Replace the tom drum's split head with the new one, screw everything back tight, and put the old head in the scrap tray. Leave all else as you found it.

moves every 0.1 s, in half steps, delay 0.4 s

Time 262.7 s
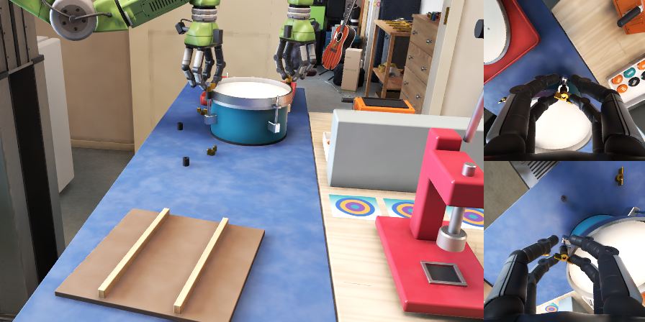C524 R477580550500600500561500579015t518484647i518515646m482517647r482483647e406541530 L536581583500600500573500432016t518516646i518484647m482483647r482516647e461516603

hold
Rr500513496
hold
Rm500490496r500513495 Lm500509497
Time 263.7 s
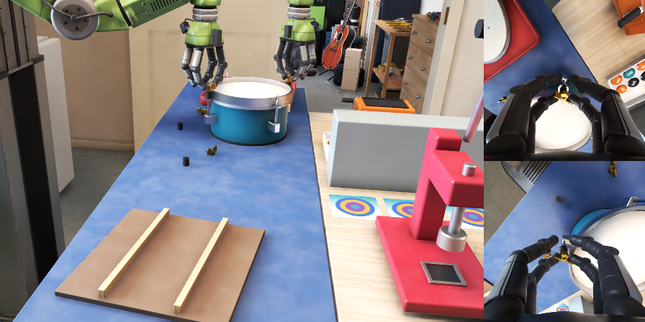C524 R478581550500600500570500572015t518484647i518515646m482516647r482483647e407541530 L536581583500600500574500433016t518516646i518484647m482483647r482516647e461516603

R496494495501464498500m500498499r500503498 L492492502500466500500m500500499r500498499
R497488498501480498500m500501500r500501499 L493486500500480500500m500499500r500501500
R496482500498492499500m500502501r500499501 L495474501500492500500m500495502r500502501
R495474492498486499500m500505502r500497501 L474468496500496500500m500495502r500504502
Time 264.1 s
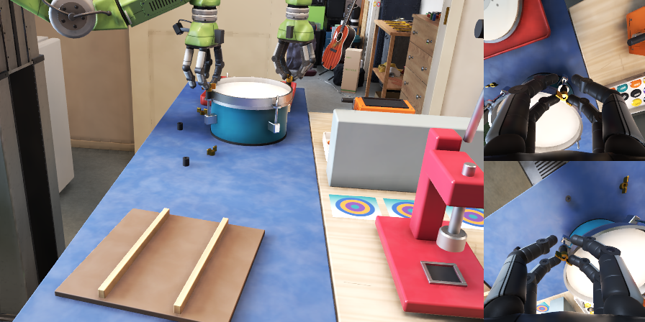C524 R477581549499600500545500589021t518482647i518518646m482513645r482487645e405539529 L535581584500600500591500459020t518518646i518482647m482486645r482513644e460519604

R494466480500470500500m500505502r500494502 L443466489500492500500r500506502
R489472460500448500500m500504501r500494502 L413478482500488500500r500505502
R485486444500430500500r500495502 L392492477502486501500
R486498435500420500500 L384506476501486503500r500502501
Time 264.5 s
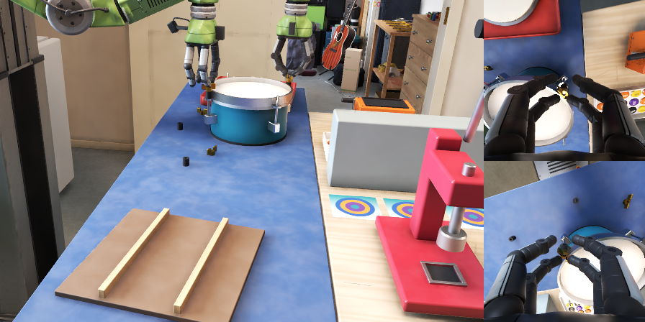C524 R476578548500600500528500596022t518481647i518519646m482513645r482489644e405538529 L534578584500600500597500475021t518519646i518481647m482485645r482512644e459519604

R489506433497414501500m500501500 L382510475501484503500
R494518433497412501500 L385514474501484503500
R495534436498414499500 L386514475501484503500
R496548437498414499500 L386514475500484504500
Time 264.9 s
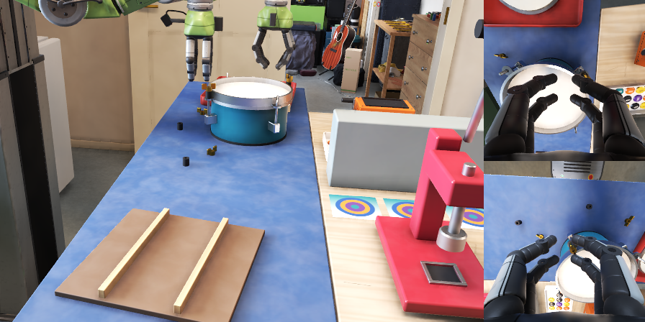C524 R475573541500600500493500600022t518481647i518519646m482518646r482482646e402533527 L518573581501600500599499483022t518519646i518481647m482482646r482518646e445529604

R498558438498414499500 L386514475500484504500
R497562440498414499500 L388520476501486503500
R498562442498414499500 L391532478501486503500
R498562445498414499500 L411556481501488503500
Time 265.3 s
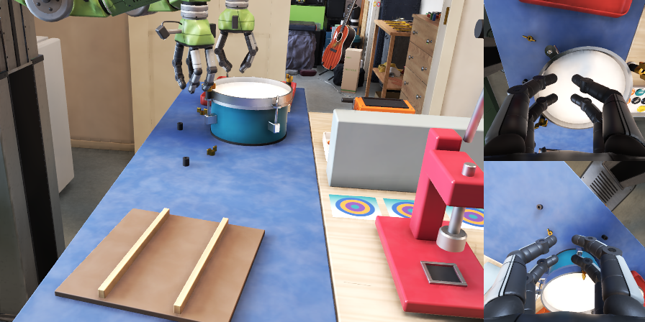C524 R473577526500600500434500575022t518481647i518519646m482519646r482481647e398531524 L493575575502600500600498495021t518519646i518481647m482482646r482519647e426538606

R500562446499416497500 L436584487501492503500
R500556453499424497500 L460598492501494503500
R501546463498436499500 L479596496499496502500
R499532474498454499500 L489574498
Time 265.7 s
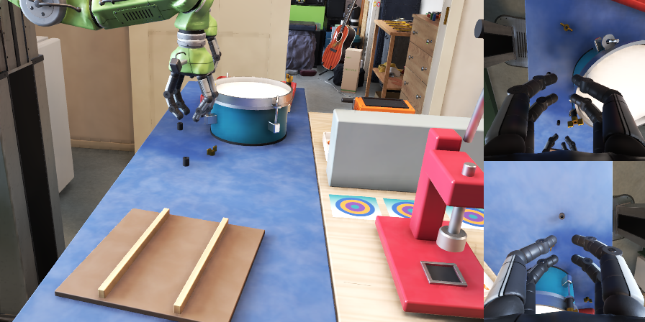C524 R473591513499600500402499520022t518481647i518519646m482519646r482481647e397533522 L470580570502600500600499507021t518519646i518481647m482482646r482519647e409544610

R498520485498472499500 L493546500498498499500
R497510493498486499500 L496522502
Le498468503
L496500502
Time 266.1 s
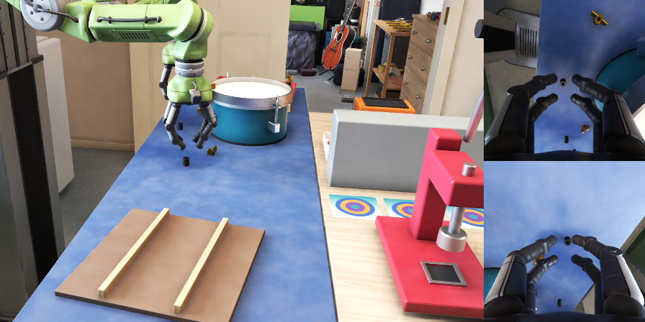C524 R474603502499600500407500464022t518481647i518519646m482519646r482481647e399535520 L460599567500600501599500512021t518519646i518481647m482482646r482519647e401555613

Le499466502
Le499466502
Le500466500
Le500466500
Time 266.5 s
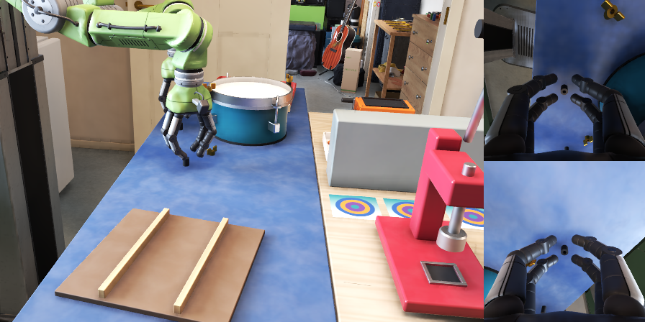C524 R474606500500600500412500452022t518481647i518519646m482519646r482481647e399536519 L460606567500600500599500513021t518519646i518481647m482482646r482519647e400557615

Le500466500
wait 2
R497504501501498498500 L500506500
R497512501 L500514500501500503500
R497520501 L500520500
R500522500 L498524499
R500520500 L498520499
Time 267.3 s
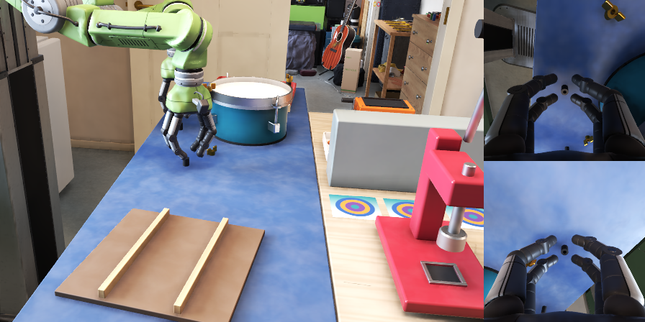C524 R474606500500600500412500452022t518481647i518519646m482519646r482481647e399536519 L460606567501600500599499513021t518519646i518481647m482482646r482519647e400557615

R497514501t500503500i500498500m500498500r500503500 L497514501t500498500i500503500m500502500r500497500
R496510502t500505500i500496500m500496500r500505500 L498512503t500496500i500505500m500504500r500495500
R496506502t500505500i500496500m500496500r500505500 Li500505500m500504500r500495500
R499502502t500505500i500496500m500496500r500505500 L497502501t500496500i500505500m500504500r500495500
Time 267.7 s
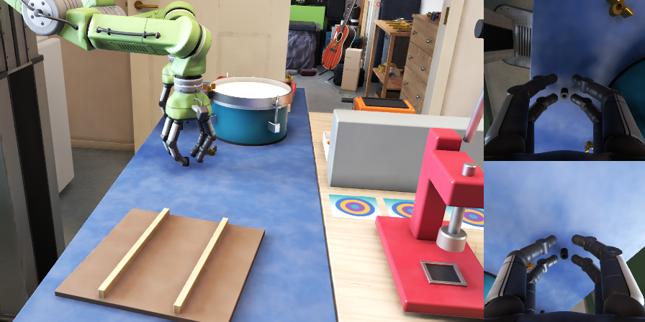C524 R474610500500600500413500451022t518481647i518519646m482519646r482481647e399537519 L460610567499600500599501513021t518519646i518481647m482482646r482519647e401557614

Rt500505500i500496500m500496500r500505500 Lt500496500i500505500m500504500r500495500
Rt500505500i500496500m500495500r500505500 Lt500496500i500505500m500499500r500499499
Rt500505500i500496500m500501500r500500499 Lt500496500i500505500m500499500r500500499
Rt500505500i500496500m500501500r500500499 Lt500496501i500505500
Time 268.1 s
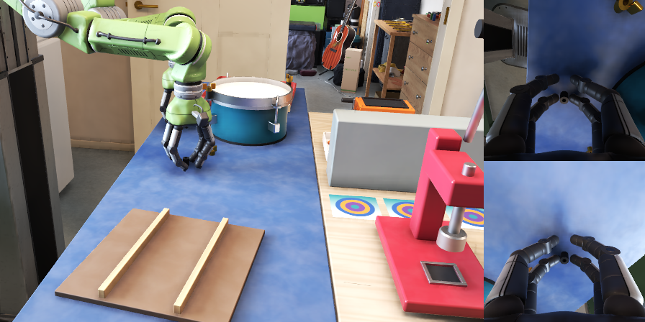C524 R474613500500600500413500451015t518486647i518516646m482516646r482485647e400538519 L460613567499600500599501513014t518515646i518485647m482485646r482515647e400558614

Rt500504500i500496500 Lt500496500i500505500
Ri500495500 Lt500495500
Ri500495500 Lt500498499i500504498m500505499r500496499
Ri500497500m500498500 Lt500498498i500505497m500506498r500495498
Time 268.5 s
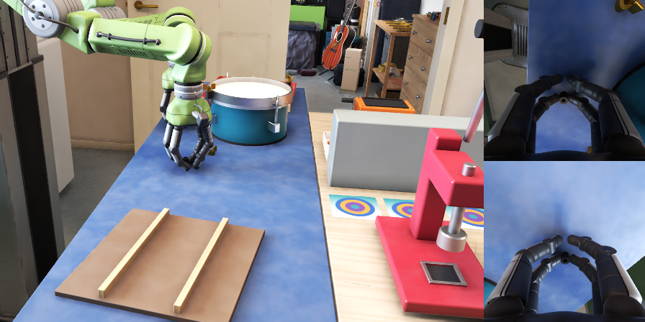C524 R474613500500600500413501451004t518492647i518512646m482515647r482487647e400538519 L460613567499600500599501513004t518510646i518491647m482484647r482514647e400558615

Rt500505498i500495497m500493498r500505498 Lt500496498i500506497m500507498r500493498
hold
R497496501r500506498 L499496502t500496499
R497486501i500495498 L499488502
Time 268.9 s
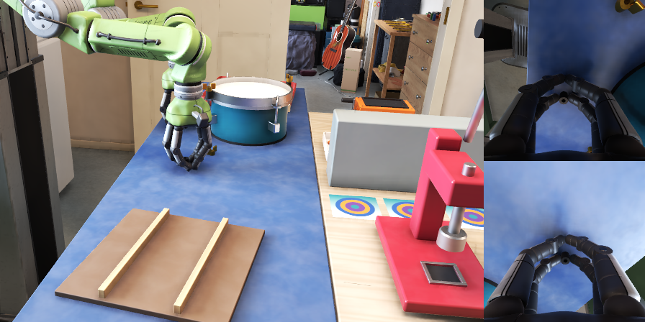C524 R474613500500600500413501451000t518495647i518508647m482516647r482487647e400538519 L460613567499600500599501513000t518507647i518494647m482485647r482514646e400558615

R501472503 L499476502
R511452509 L497458501
R523440516499500502500 L497440501499498497500
R540440527 L501428503
